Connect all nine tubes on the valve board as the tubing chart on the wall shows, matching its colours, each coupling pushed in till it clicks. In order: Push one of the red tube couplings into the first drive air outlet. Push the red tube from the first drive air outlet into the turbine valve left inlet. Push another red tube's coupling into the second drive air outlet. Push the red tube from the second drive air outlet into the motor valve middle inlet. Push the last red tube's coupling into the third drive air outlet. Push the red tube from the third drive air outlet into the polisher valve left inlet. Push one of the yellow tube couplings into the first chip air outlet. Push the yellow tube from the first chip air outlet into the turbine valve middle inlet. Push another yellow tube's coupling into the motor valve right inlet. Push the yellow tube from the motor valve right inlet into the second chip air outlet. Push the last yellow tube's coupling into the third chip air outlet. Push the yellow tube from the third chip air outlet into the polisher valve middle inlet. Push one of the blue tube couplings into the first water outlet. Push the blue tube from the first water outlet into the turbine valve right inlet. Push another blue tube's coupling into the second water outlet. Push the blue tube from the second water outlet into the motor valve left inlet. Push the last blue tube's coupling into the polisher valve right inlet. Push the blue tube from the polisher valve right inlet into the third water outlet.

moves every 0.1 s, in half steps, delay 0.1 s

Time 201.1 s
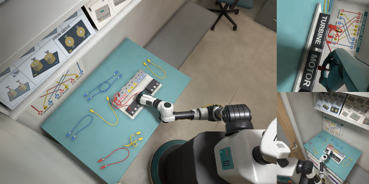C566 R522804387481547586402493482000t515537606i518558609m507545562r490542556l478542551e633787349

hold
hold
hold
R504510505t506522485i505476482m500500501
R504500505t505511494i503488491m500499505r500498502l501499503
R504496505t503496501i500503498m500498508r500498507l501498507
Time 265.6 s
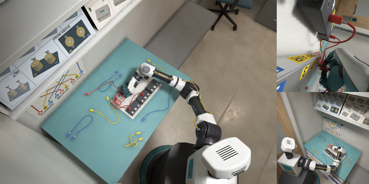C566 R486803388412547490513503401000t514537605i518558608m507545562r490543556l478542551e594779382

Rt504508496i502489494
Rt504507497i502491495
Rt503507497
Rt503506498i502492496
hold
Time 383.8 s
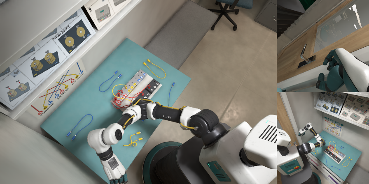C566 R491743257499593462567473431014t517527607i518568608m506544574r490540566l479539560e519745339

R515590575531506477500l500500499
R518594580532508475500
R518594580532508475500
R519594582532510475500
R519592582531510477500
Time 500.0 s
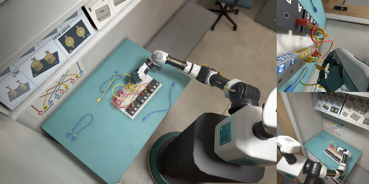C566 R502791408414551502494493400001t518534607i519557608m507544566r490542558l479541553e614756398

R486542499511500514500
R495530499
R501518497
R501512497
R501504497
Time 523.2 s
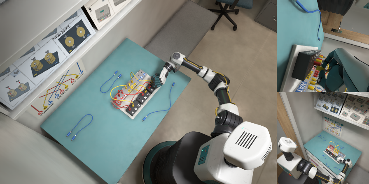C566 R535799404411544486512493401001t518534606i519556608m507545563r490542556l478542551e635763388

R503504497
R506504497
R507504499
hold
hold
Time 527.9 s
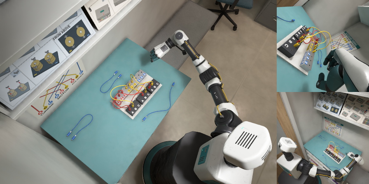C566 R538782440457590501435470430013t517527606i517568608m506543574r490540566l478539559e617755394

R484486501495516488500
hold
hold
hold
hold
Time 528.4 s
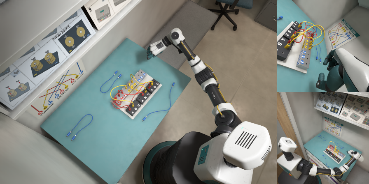C566 R535780441466594502424474441013t517527606i517568608m506543574r490540566l478539559e612755393

hold
hold
R502498496
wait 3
B499498504
B497491516
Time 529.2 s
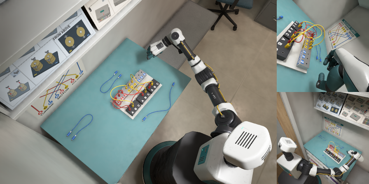C566 R535780441466594502424474441013t517527606i517568608m506543574r490540566l478539559e612755393

B494482532
B491474545
B490469552
R503496498 B490468554
B490471550
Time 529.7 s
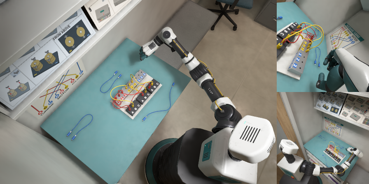C566 R521780439466594497432474431013t517527606i517568608m506543574r490540566l478539559e603755401

B492477540
B495486526
hold
hold
hold
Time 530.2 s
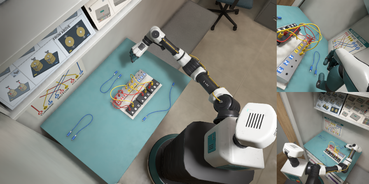C566 R508780436467594493441474423013t517527606i517568608m506543574r490540566l478539559e595755408

hold
hold
hold
hold
hold
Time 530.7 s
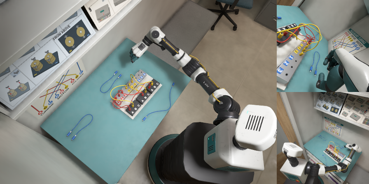C566 R508780435467594493441474424013t517527606i517568608m506543574r490540566l478539559e595755408

hold
hold
hold
R491504500493516495500
R480514504483534489500
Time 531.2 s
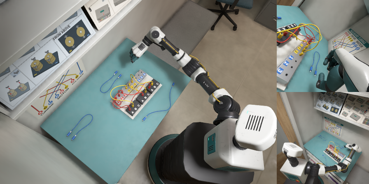C566 R508780435467594493441474423013t517527606i517568608m506543574r490540566l478539559e595755408

R471524504474550485500
R465526507470558482500
R464528508470560482500
R463530506468560483500
R463532506469562485500
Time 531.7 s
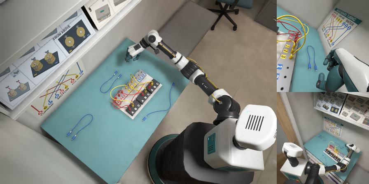C566 R501786437475596484413471459013t517527606i517568608m506543574r490540566l478539559e592759405

R462534505469562485500
R460534501469562485500
R460536501467562486500
R459536499468562488500
R460538497469562489500
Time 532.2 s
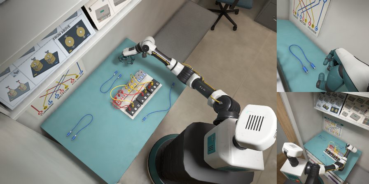C566 R491795438477592470403481516013t517527606i517568608m506543574r490540566l478539559e587765400

R465538494472558490500
R469536494474552494500
R477528494479544495500
R483520493485534497500
R490508494493520499500
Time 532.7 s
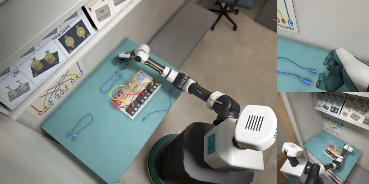C566 R481805437467586461421497561013t517527606i517568608m506543574r490540566l478539559e580771392

R498502496
hold
hold
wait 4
R504494498
hold
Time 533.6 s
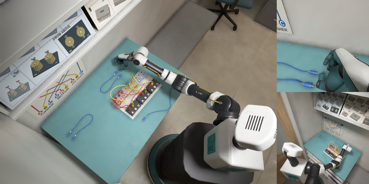C566 R480807437464585461426500568013t517527606i517568608m506543574r490540566l478539559e580772390

hold
hold
R483518477499492498500
R468538461499484498500
R466548457500486500500
R478540471
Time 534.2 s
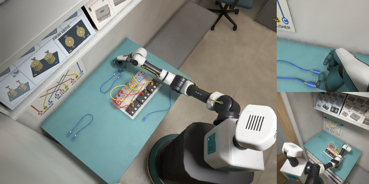C566 R477811434467585459423501564013t517527606i517568608m506543574r490540566l478539559e575771387

R491528484
R500516496
R504514495
R504516495t499500500
Rt498500500
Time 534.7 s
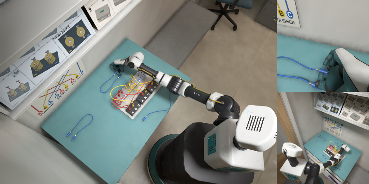C566 R474816431467585458421500562013t519527606i517568608m506543574r490540566l478539559e571769385

Rt497500500
hold
Rt496500500
Rt495500500
R502506492t497502499i500498499
R502496492t499509497i502491497m500500498r500500498l501500499
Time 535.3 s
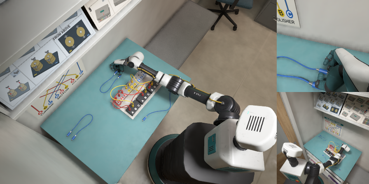C566 R474816431468585458421501562014t519527606i517568608m506543574r490540566l478539559e570769385

R502484495t500517494i503485493m500500497r500500497l501500497
R503472496t502521491i504482490m500500497
R510466490t501514494i502488494m500500497r500500497l501500497
R530470475501502502500t499489504i498510506m500500502r500500502l500500502
R540482465500504500500r500500502l500500502
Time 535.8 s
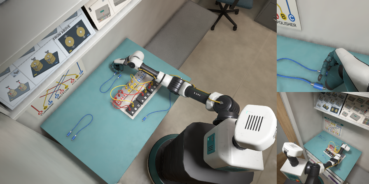C566 R475812429468585458421500562000t519542602i520554602m506543570r490540562l479539556e573771385

R542494464t499489504m500500502
R530500470m500500502r500500502l500500502
R516500483
Rt500499501
Rt500500501
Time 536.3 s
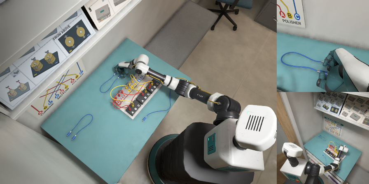C566 R481812423467585459423500563008t517530606i518564607m506543574r490540566l479539559e586781386

hold
R504498498
R504506498
R502516499
R501522497
R501518497
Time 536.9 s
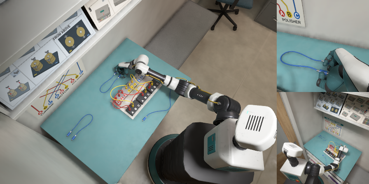C566 R482814423467585459422501563008t518530607i518564607m506543574r490540566l479539560e586781386

R503514496
R504508495
R506508494i500500501
R506508494
R504506495
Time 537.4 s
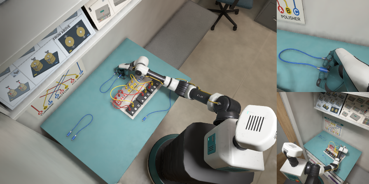C566 R482817423467585459423500563008t518530607i518564607m506543574r490540566l479539560e586782385

R503500496m500501500
hold
hold
Rt500505500i500495500
hold
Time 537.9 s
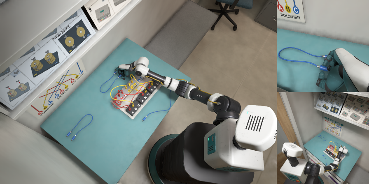C566 R482818423467585459423500563008t518531607i518564608m506544573r490540566l479539560e586782385

Ri501495500
Ri500501500
Rt500498499i500498499
Rt500500498i500496498m500500499r500500498l500500498
Rt500503497i501493497m500500497r500500497l501500497
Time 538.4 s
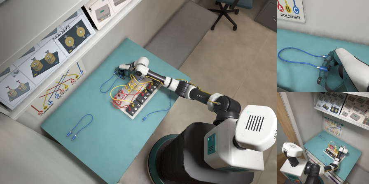C566 R482818423467585459423500563003t518535607i518561608m506544574r490540566l479539560e586782385

Rm500500497
Rm500500497r500500497l501501497
Rt500503499i500497499m500500497r500500497
Rm500500497l500500498
Rm500500497r500500497l500500498
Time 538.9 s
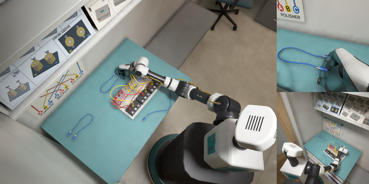C566 R482819423467585459422501563001t518534605i518558607m506544569r491540562l479540556e586782385

Rt500501500i500498500m500500497l500500498
Rr499501498l500501499
R501494497t500502499i500497499
R501476497t500503499l500501499
R501448497m500501499r500501499
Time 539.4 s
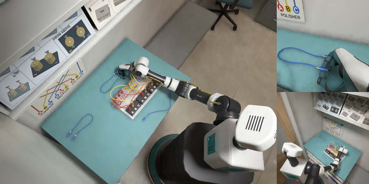C566 R482818423467585459422501563002t518534606i518558608m506544565r490541559l479540553e586782385

R502412499t500502499i500498499m500501500
R501388497499500503500m500500501r500501500l500500501
R489372492496502505500
R477368487490504507500r500500501
R468364483490504510500
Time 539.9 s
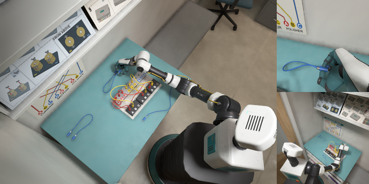C566 R481798423465584458423500564002t518534606i518558608m506544566r490542559l478541553e586778389

R468364479489504513500
R468366474487506514500
R467368468487506514500
R461374457486506517500
R455382447484506517500
